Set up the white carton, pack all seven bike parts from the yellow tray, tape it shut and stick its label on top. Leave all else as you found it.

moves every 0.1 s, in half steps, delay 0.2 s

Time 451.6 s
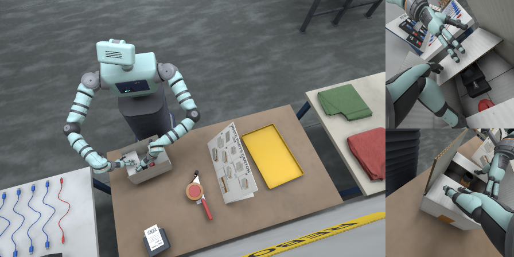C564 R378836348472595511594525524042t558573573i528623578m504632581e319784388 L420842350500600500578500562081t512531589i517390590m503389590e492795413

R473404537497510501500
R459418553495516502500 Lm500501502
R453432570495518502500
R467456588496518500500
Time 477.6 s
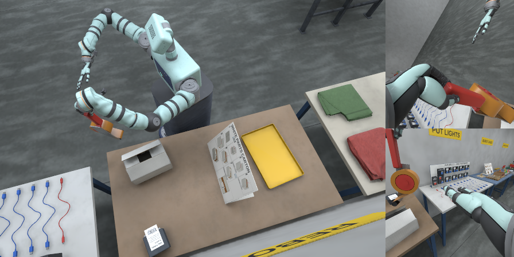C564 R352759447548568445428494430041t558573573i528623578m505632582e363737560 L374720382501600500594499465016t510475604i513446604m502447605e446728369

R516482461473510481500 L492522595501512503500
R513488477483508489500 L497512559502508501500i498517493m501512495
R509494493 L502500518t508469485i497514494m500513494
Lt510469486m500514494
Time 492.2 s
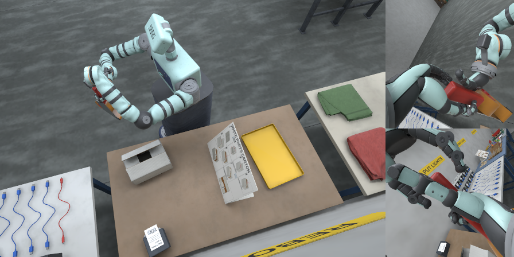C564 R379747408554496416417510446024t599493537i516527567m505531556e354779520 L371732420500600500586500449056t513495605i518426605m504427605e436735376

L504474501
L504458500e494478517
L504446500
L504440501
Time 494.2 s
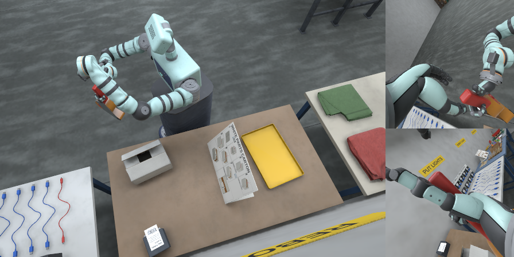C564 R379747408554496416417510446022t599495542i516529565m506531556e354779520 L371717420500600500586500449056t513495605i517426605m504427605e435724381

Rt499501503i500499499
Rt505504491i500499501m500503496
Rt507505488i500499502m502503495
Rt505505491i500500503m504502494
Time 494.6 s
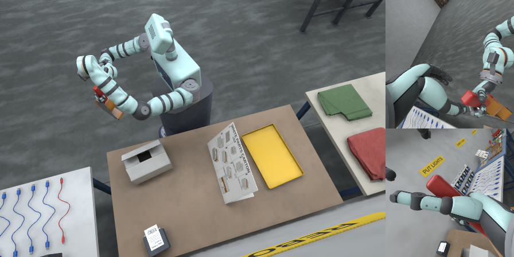C564 R379747408554496416417510446025t591493561i516529560m502532557e354779520 L371717420500600500586500449056t513495605i517426605m504427605e435724382

Rm504502494
hold
hold
Rt492498516i500501494m498504497
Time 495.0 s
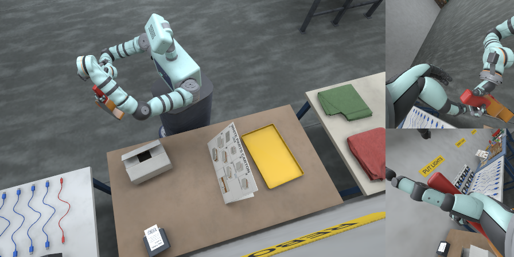C564 R379747408554496416417510446020t597498550i516529564m506531556e354779520 L371717420500600500586500449056t513495605i517426605m504427605e435724382

Rt491497517m496504498
Rt493498513
Rt501502499i500499499m497504497
Rt505504492i500499500m500503496
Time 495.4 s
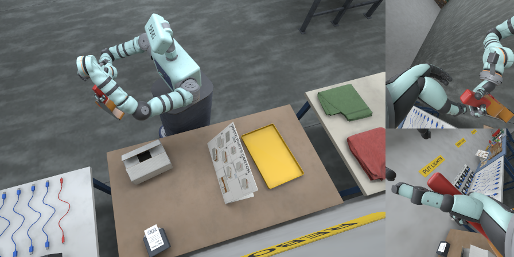C564 R379747408554496416417510446024t591495564i516531559m503532557e354779520 L371717420500600500586500449056t513495605i517426605m504427605e435724381

Rt506505491i500499501m503502494
Rm504502493
hold
hold
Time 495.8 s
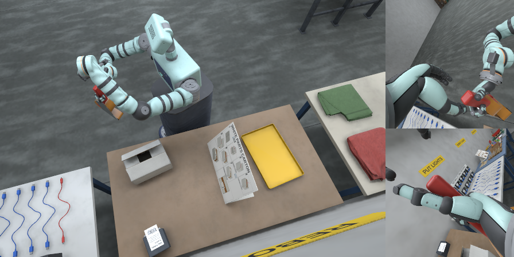C564 R379747408554496416417510446020t595499557i516530560m503532556e354779520 L371717420500600500586500449056t513495605i517426605m504427605e435724382

Rt490508518m500504497
Rt489511519
Rt491509514m499504497
Rt499505500
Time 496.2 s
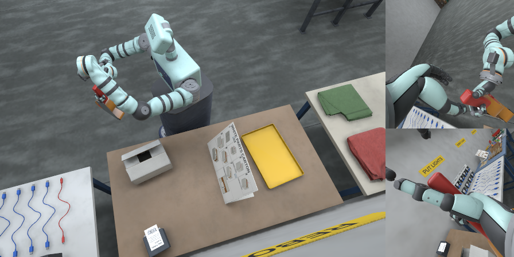C564 R379747408554496416417510446016t592502563i516530560m505532556e354779520 L371717420500600500586500449056t513495605i517426605m504427605e435724382

Rt503502494i500499500m500503495
Rt504501493i500499501m501502494
Rm502502493
hold
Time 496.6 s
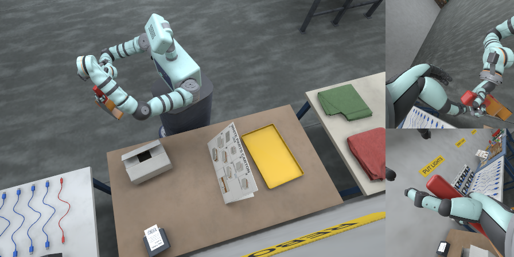C564 R379747408554496416417510446010t589509567i516530561m504532557e354779520 L371717420500600500586500449056t513495605i517426605m504427605e435724382

hold
Rt487503517i500502495m500504497
Rt485503519
Rt486503517m499504497
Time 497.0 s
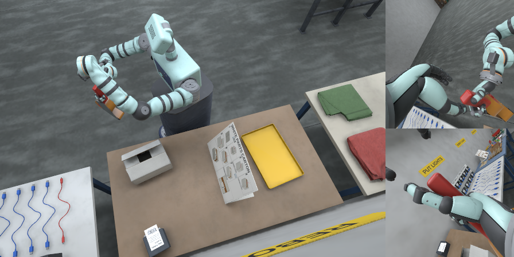C564 R379747408554496416417510446009t591509563i516529562m505531556e354779520 L371717420500600500586500449056t513495605i517426605m504427605e435724382

Rt492501508m500503495
Rt498501502m500502494
Rt501502499m501501492
Rt502503498m502501491
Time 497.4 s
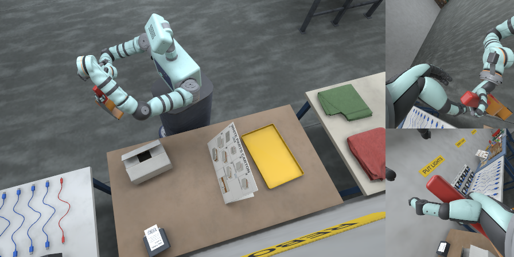C564 R379747408554496416417510446011t577509581i516531559m504533557e354779520 L371717420500600500586500449056t513495605i517426605m504427605e435724382

hold
hold
R504472500 L504474501
R504448500 L504448501
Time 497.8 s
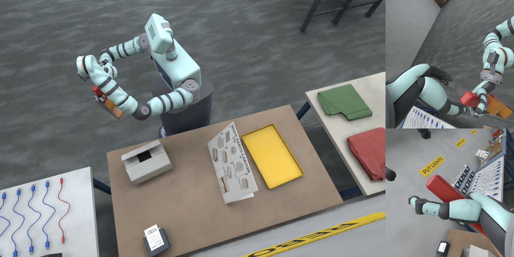C564 R379747408554496416417510446010t580509578i516531559m505531556e354779520 L371717420500600500586500449056t513495605i517426605m504427605e435724382

R504438501 L506440502
R506442502 L506446502
R504462501 L504466500
hold
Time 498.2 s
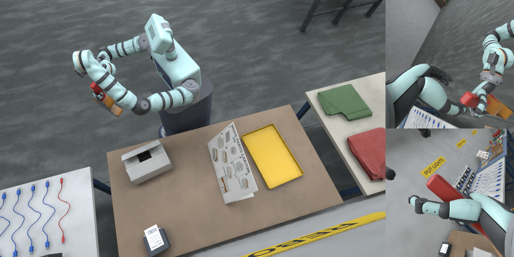C564 R379737408554496416417510446010t580509578i516531559m505531555e352770517 L371707420501600500586500449056t513495605i517426605m504427605e436715388

hold
hold
hold
R506494502503500503500 L506496502
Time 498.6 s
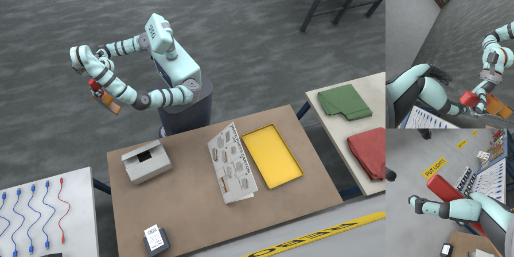C564 R379734408554496416417510446010t580509578i516531559m505531555e351769517 L371705420500600500586500449056t513495605i517426605m504427605e436714389

hold
L507496505
hold
hold
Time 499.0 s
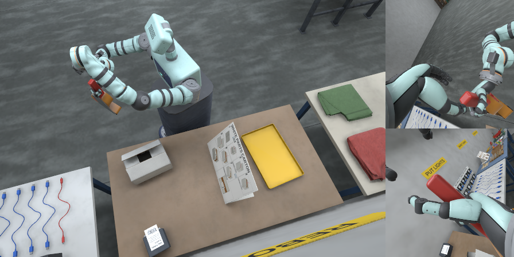C564 R379734408554497416417510446010t580509578i516531559m505531555e351769517 L371705420500600500586500449056t513495605i517426605m504427605e436714389

hold
B500500501
B500498508
B501495518
B502493528
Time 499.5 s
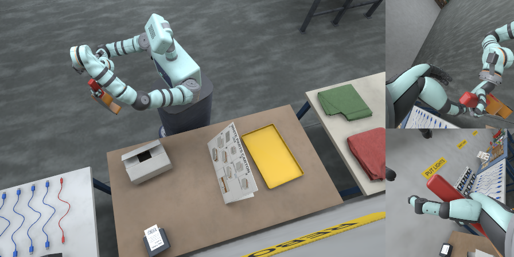C564 R379734408555497416417510445010t580509577i516531559m505531555e351769516 L371705420500600500586500449056t513495605i517426605m504427605e437714389

B503491537
R502498501 B503489546
B504487554
B504485560
